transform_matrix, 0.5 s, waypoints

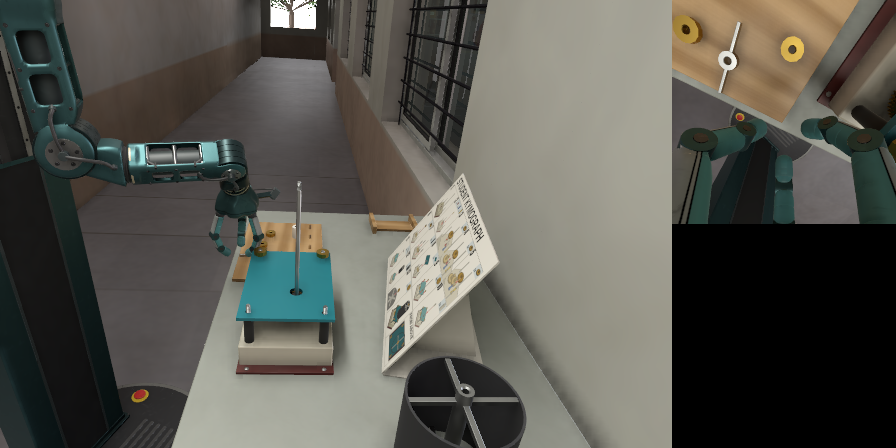R 264 232 92, 0 -1 -100, 35 -94 1, 39, tips 0 -28 152, 24 14 152, -24 14 153. Base. Camera 720 -520 586, -26 86 -44, 95 32 6
matrix: 0.935 0.354 0.000 0.264 0.354 -0.935 -0.008 0.232 -0.003 0.007 -1.000 0.092; gripper: 0.039; thumb: 0.000 -0.028 0.152; index: 0.024 0.014 0.152; middle: -0.024 0.014 0.153
base: 0.000 0.000 0.000

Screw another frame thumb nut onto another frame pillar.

matrix: 0.932 0.362 -0.001 0.324 0.362 -0.932 0.001 0.290 0.000 -0.001 -1.000 0.073
base: 0.000 0.000 0.001
